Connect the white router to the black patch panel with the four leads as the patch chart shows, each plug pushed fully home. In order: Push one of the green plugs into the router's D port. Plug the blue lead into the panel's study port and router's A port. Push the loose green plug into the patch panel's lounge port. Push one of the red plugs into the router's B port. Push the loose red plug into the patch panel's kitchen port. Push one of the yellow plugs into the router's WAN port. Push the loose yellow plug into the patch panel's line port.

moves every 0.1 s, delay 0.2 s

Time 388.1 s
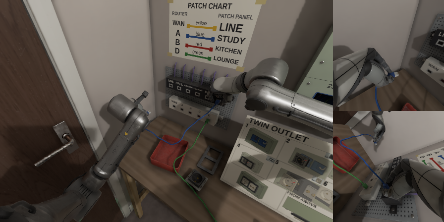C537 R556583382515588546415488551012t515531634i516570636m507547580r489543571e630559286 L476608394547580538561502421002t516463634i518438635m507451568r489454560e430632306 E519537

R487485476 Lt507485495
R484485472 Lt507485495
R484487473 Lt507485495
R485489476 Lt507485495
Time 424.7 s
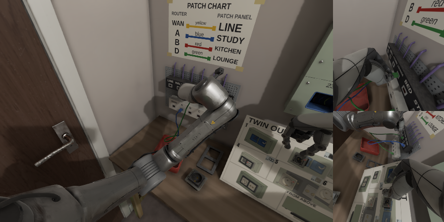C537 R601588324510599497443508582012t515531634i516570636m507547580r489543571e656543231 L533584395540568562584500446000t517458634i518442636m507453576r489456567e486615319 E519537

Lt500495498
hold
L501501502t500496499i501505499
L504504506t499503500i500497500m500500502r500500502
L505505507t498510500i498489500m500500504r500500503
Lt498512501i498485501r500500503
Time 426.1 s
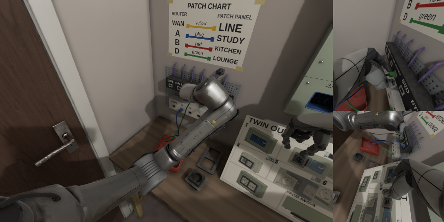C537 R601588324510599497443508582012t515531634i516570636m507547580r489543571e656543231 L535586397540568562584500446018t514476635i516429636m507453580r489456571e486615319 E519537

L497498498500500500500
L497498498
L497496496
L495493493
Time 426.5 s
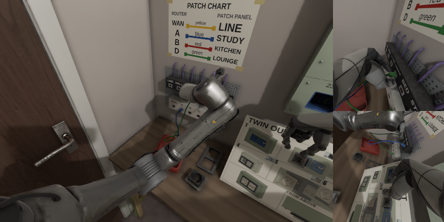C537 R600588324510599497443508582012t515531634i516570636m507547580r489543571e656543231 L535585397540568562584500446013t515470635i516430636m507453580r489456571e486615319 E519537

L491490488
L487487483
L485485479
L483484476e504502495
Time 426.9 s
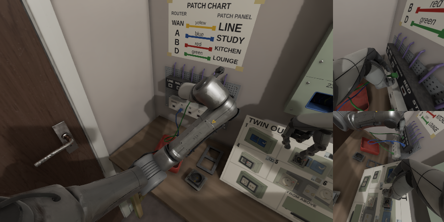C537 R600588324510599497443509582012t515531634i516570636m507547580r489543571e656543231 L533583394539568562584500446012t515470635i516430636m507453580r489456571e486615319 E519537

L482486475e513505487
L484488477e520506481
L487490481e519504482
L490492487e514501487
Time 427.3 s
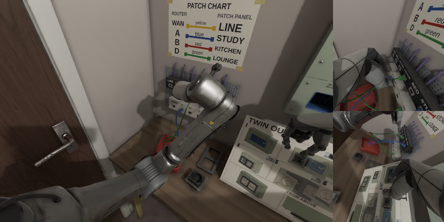C537 R600588324510599497443509582012t515531634i516570636m507547580r489543571e656543231 L527577385540568562584500446012t515470635i516430636m507453580r489456571e488616316 E519537

L493496492e508500493
hold
hold
hold
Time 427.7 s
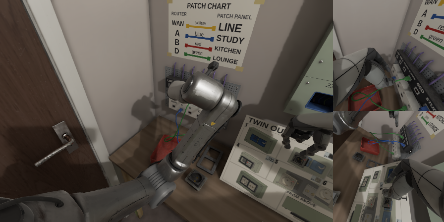C537 R600588324510599497443509582012t515531634i516570636m507547580r489543571e656543231 L523574379540568562584500445012t515470635i516430636m507453580r489456571e494618311 E519537

hold
L495503499501499499500
L491509499501498498500e488509499
L485518498502496496500e475515499
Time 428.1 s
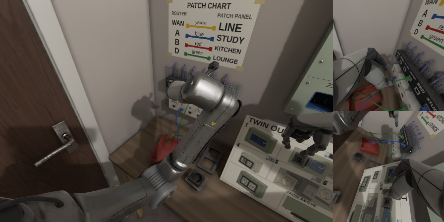C537 R600588324510599497443509582012t515531634i516570636m507547580r489543571e656543231 L523574379539568562584500446012t515470635i516430636m507453580r489456571e494617310 E519537

L480525497503494494500e464521498
L474533495504493493500e459528489
L470539493504492492500e462532476
L468541490504492491500e466534465
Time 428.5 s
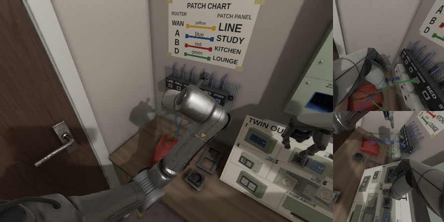C537 R600588324510599497443508582012t515531634i516570636m507547580r489543571e656543231 L517582379539563567587497452012t515470635i516430636m507453580r489456571e485624309 E519537

L468541487504492491500e466532461
L468540483504493491500e462529461
L469539480504493491500e462526457
L469537476504494491500e465522451
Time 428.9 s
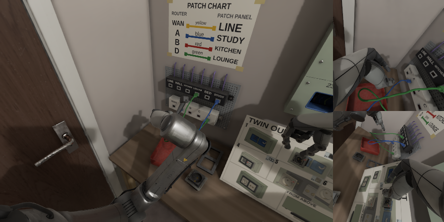C537 R600588324510599497443508582012t515531634i516570636m507547580r489543571e656543231 L504599375539554575591489461012t515470635i516430636m507453580r489456571e470637297 E519537

L470535473503494491500e468519446
L472533470502495490500e469515444
L473531468502496490500e469511444
L477527470502497491500e472507449
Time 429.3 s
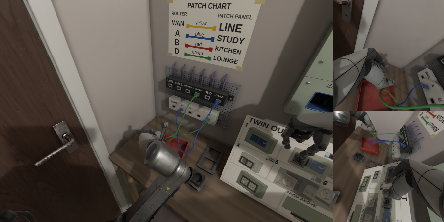C537 R601588324510599497443509582012t515531634i516570636m507547580r489543571e656543231 L492614365538545581592478468012t515470635i516430636m507453580r489456571e455647277 E519537

L480521474501497493500e477503457
L486515481501498494500
L491510487500498496500
L495505494500499498500
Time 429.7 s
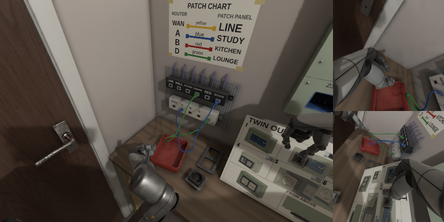C537 R601588324510599497443508582012t515531634i516570636m507547580r489543571e657543231 L484624354540538583590468471012t515470635i516430636m507453580r489456571e443650256 E519537

hold
hold
hold
L499499499
hold
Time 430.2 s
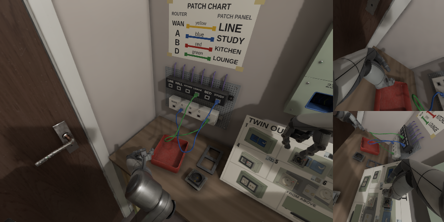C537 R601588324510599497443509582012t515531634i516570636m507547580r489543571e657543231 L482626352540537584590466472012t515470635i516430636m507453580r489456571e441650250 E519537

B498496498
B494488496
B488478493
B483469491
B479461488
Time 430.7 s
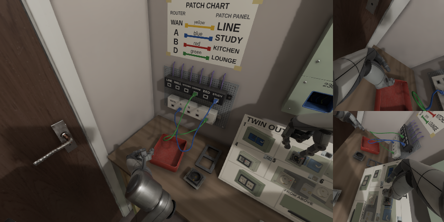C538 R601588324511599496443509582012t515531634i516570636m507547580r489543571e657543231 L483626351540537584590465472012t515470635i516430636m507453580r489456571e441650249 E519537

B475455486
B471449483
B468444482
B466440481
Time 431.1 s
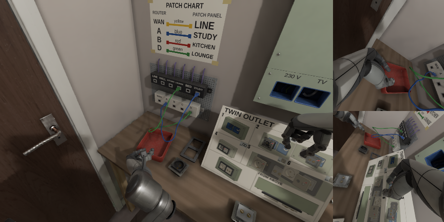C537 R601588324510599497443509582012t515531634i516570636m507547580r489543571e655543234 L483626351540537584590466472012t515470635i516430636m507453580r489456571e439650251 E519537

B465438480
B465436479
B465437480
B466439481
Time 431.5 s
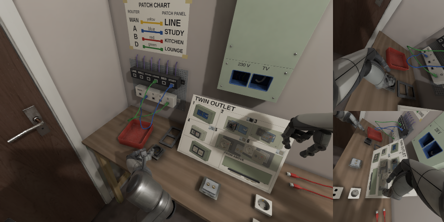C537 R601588324510599497443509582012t515531634i516570636m507547580r489543571e654543235 L483626352540537584590466472012t515470635i516430636m507453580r489456571e438650252 E519537

B467442481
B470446482
B473452484
B477458487
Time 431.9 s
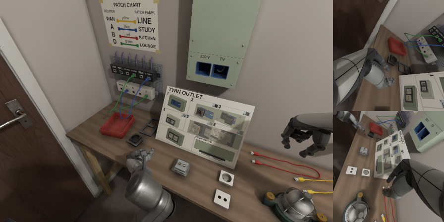C537 R600588324510599497443508582012t515531634i516570636m507547580r489543571e654543235 L482625352540537584590466472012t515470635i516430636m507453580r489456571e438650252 E519537

B481466489
B486474492
B491484495
B496492498
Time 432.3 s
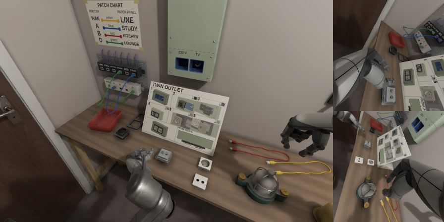C537 R600588325510599497443508582012t515531634i516570636m507547580r489543571e655543234 L482625352540537584590466472012t515470635i516430636m507453580r489456571e439650251 E519537

hold
hold
hold
hold
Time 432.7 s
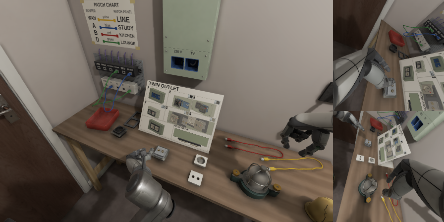C537 R600588324510599497443509582012t515531634i516570636m507547580r489543571e656543232 L482626352540537584590466472012t515470635i516430636m507453580r489456571e441650250 E519537

hold
R499499500
R500500504501500499500
R502500507503499497500
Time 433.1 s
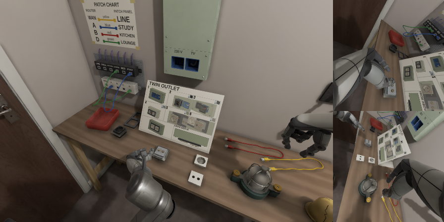C537 R601588324510599497443508582012t515531634i516570636m507547580r489543571e656543231 L483625352540537584590466472012t515470635i516430636m507453580r489456571e441650250 E519537

R504501510505498496500
R507501514507498494500
R509501518509497492500e499504507
R509501522511496490500e499504508
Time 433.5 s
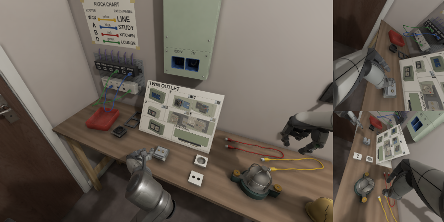C537 R603589328514599502442507581012t515531634i516570636m507547580r489543571e657544232 L483626352540537584590466472012t515470635i516430636m507453580r489456571e441650250 E519537

R510501525512495489500e499506509
R511501527513494487500e499509510
R511500529515493485500e498508511
R509499530516492483500e498510512
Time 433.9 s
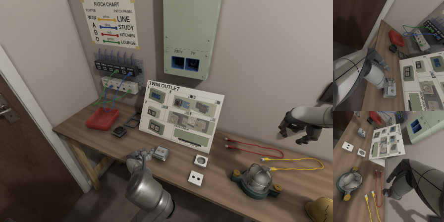C537 R608589338527595517438503578012t515531634i516570636m507547580r489543571e656546235 L483626352540537584590466472012t515470635i516430636m507453580r489456571e441650250 E519537

R508498531517491481500e497510513
R505496531518489479500e498512513
R501495531518487476500e497512514 Le501500501
R496495529518485474500e496512516
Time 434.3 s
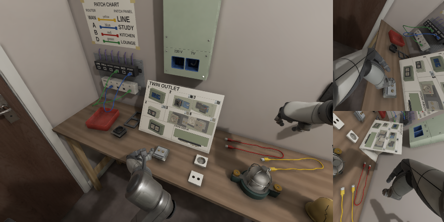C537 R613588352545579541430503571012t515531634i516570636m507547580r489543571e655549240 L483626352540537584590466472012t515470635i516430636m507453580r489456571e441650249 E519537

R490495527518483472500e495513516
R482496524519482471500e495515515 Le500500501
R475498520519480469500e494514517
R467502515518478467500e494514516
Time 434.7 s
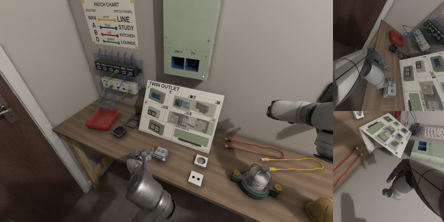C537 R611586365556547568419515557012t515531634i516570636m507547580r489543571e654555245 L482626352540537584590466472012t515470635i516430636m507453580r489456571e441650249 E519537

R459503511518477466500e494514515
R452509504517476464500e492516517
R446514497517474463500e493514515
R442516492518472462500e492511516
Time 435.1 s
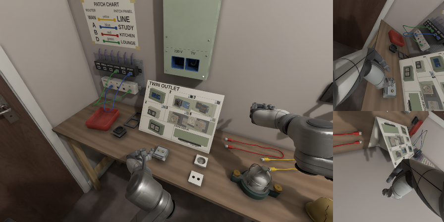C537 R597585372543502590418542538012t515531634i516570636m507547580r489543571e651559252 L483626352540537584590466472012t515470635i516430636m507453580r489456571e441650249 E519537

R440519487518471461500e492508516
R441521482519471459500e491503518
R444521479520471457500e492496518
R451521479522471455500e492489519
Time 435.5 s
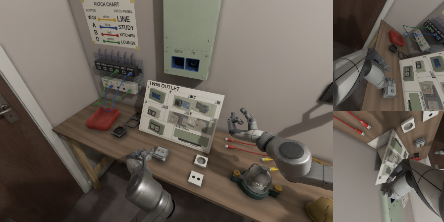C537 R572591368497466594438575525012t515531634i516570636m507547580r489543571e648564259 L483626352540537584590466472012t515470635i516430636m507453580r489456571e441650249 E519537

R460522480523471454500e492483519
R471525483523472453500e492480518
R483526487523474452500e492475517
R495527492523475452500
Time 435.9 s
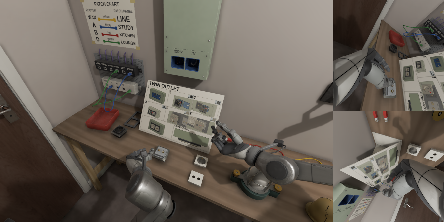C537 R551600359438461568482592536012t515531634i516570636m507547580r489543571e645560266 L483626352540537584590466472012t515470635i516430636m507453580r489456571e441650249 E519537

R506527496523477452500
R516527501522479454500
R524525505520481456500
R530521510518483458500
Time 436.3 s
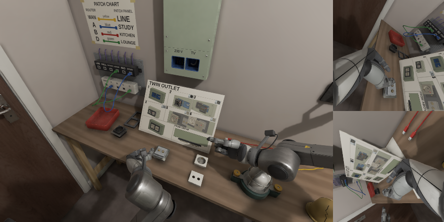C537 R549614355406499533522572565012t515531634i516570636m507547580r489543571e642550272 L483625351540537584590466472012t515470635i516430636m507453580r489456571e441650249 E519537

R534516513517485461500
R536511515516487464500
R536507516514489468500
R535503516512490471500
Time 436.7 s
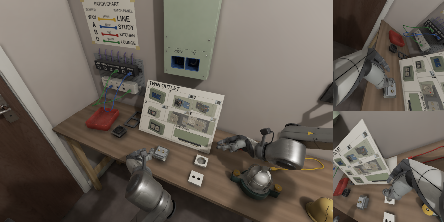C537 R563624359413546517535535587012t515531634i516570636m507547580r489543571e638539276 L483625351540537584590466472012t515470635i516430636m507453580r489456571e441650249 E519537

R531499515510492475500e492483506
R527497514509494478500e493486505
R522496511507495483500
R516495508506496487500
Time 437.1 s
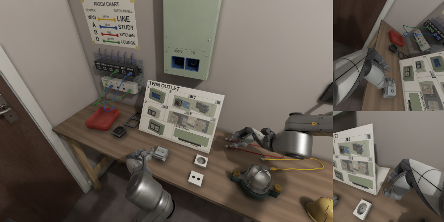C537 R578627365434573517531506595012t515531634i516570636m507547580r489543571e635532278 L483625351540537584590466472012t515470635i516430636m507453580r489456571e441650249 E519537

R510496505504498491500
R505498502
hold
R499500499500500500500
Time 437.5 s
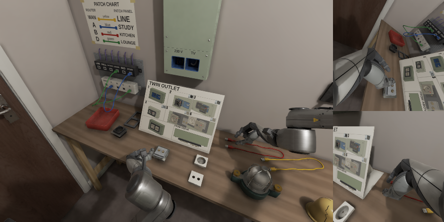C537 R585626369446582520526494596012t515531634i516570636m507547580r489543571e634528278 L483626351540537584590466472012t515470635i516430636m507453580r489456571e441650249 E519537

hold
hold
R501503501
R503508503500499501500
R507515506499498501500
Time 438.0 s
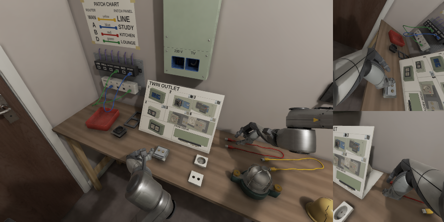C537 R585626369447582520526494596012t515531634i516570636m507547580r489543571e634528278 L483625351540537584590466472012t515470635i516430636m507453580r489456571e441650249 E519537

R511520509499498502500
R512524510499498502500
R513525510499498502500
R512524510499497502500
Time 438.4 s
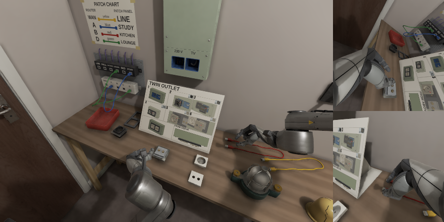C537 R589633372444581517523496597012t515531634i516570636m507547580r489543571e633532282 L483626351540537584590466472012t515470635i516430636m507453580r489456571e441650249 E519537

R512522509
R509517507500499501500
R506512505500499501500
R503506502
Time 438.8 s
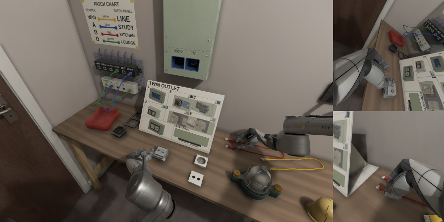C537 R594643376442580514520498598012t515531634i516570636m507547580r489543571e629540287 L483625351540537584590466472012t515470635i516430636m507453580r489456571e441650249 E519537

hold
hold
hold
hold
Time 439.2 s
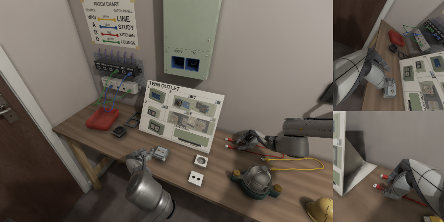C537 R595646377441579513519498598012t515531634i516570636m507547580r489543571e628544288 L482625351540537584590466472012t515470635i516430636m507453580r489456571e441650249 E519537

hold
R500499500
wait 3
R495500500501501501500
R491502501501501503500
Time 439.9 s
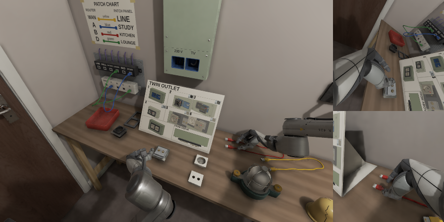C537 R595646377441579513519498598012t515531634i516570636m507547580r489543571e628544288 L482625351540537584590466472012t515470635i516430636m507453580r489456571e441650249 E519537

R486506501502502504500
R484509502502502505500
R488511501
R493510501
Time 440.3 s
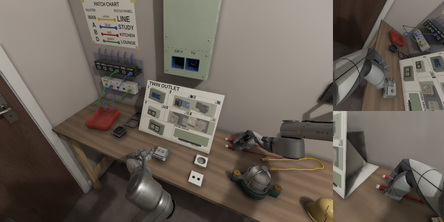C537 R591648378438577516521497598012t515531634i516570636m507547580r489543571e629547288 L483625351540537584590466472012t515470635i516430636m507453580r489456571e441650249 E519537

R496508500
R497505500
hold
hold
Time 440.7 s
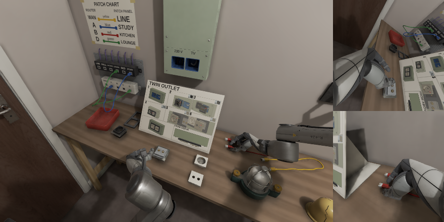C537 R589651379436575517522497598011t515531634i516570636m507547580r489543571e629553288 L483625351540537584590466472012t515470635i516430636m507453580r489456571e441650249 E519537

hold
R498504500501500500500t500502500i500496500
Rt501504500i501494500
Ri501494500
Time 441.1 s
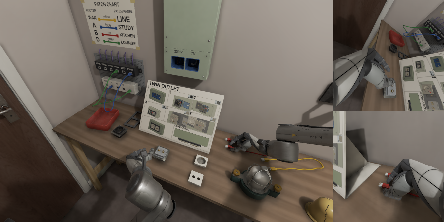C537 R589651379436575516522497598011t515531634i516570636m507547580r489543571e628553289 L483626352540537584590466472012t515470635i516430636m507453580r489456571e441650250 E519537

Rt501504500i501494500
Rt501505500i501494500
Ri501494500
Rt501505500i500495500
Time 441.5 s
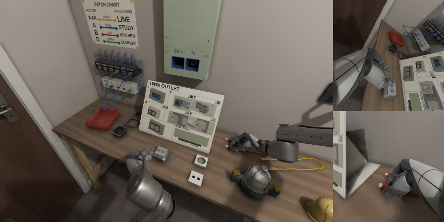C537 R589651379436575517522497598006t516533634i517563636m507547580r489543571e629554289 L483625352540537584590466472012t515470635i516430636m507453580r489456571e441650250 E519537

Rt501514496i501487495m500500499r500500499
Rt503527489i505475487m500500497r500500497
Rt504538483i507466480m500500496
Rt505537483i507468481r500500497
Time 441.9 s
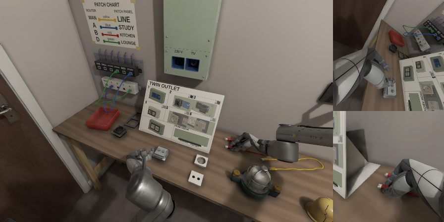C537 R589651379436575517522497598003t516534635i517559636m507547579r489543571e628553289 L483625352540537584590466472012t515470635i516430636m507453580r489456571e441650250 E519537

Rt504536484i507468482m500500497r500500497
Rt504536484m500500497r500500497
Rt504536484m500500497r500500497
Rt504536484m500500497r500501497
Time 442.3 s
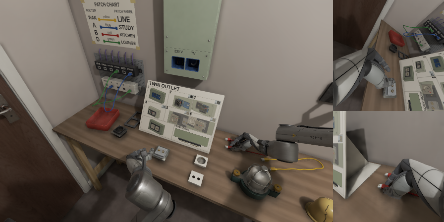C537 R589651379436575517522497598002t516535634i518558635m507547574r489543566e629554289 L483625352540537584590466472012t515470635i516430636m507453580r489456571e441650250 E519537

R498502500t504536484m500500497r500501497
R498500500500500500500t504536484m500500497r500501497
R498495500t504536484m500500497r500501498
R498489499499500500500t504536484m500501497r500501498
R498482498t504533486i506470484r500501499
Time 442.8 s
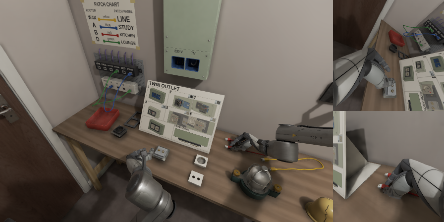C537 R589651379436575517522497598002t516535634i518558635m507547570r489545562e628553288 L483626352540537584590466472012t515470635i516430636m507453580r489456571e441650249 E519537

R499476498499500500500t502526490i504477489m500501498r500501498
R499471498499500500500t501518494i502485494m500501498r500501499
R498466498499501501500t501519494i502483493m500501499r500501499
R497461498499502502500t501518495i502484494r500501500
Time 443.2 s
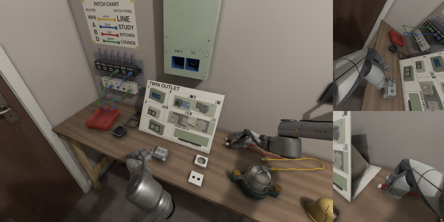C537 R588644379435575516522499597003t516535634i519559635m507549567r489546560e628547288 L482625351540537584590466472012t515470635i516430636m507453580r489456571e441650249 E519537

R497457497499503502500t501517495m500500501
R496452496500504503500t501519494i503482493
R495449495501504504500t501518494i503483493
R495447496502505505500t501517494
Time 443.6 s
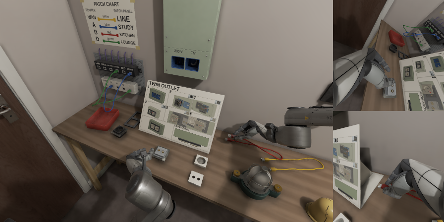C537 R588628378434573517526500597003t516535634i517560636m507549567r489547560e629533286 L482625351540537584590466472012t515470635i516430636m507453580r489456571e441650249 E519537

R495446496502505505500t502521493i504480491
R494446496501505505500t502525491i504477489
R494446496501505505500t502528489i505474487
R494446496502505505500t503532487i505471485
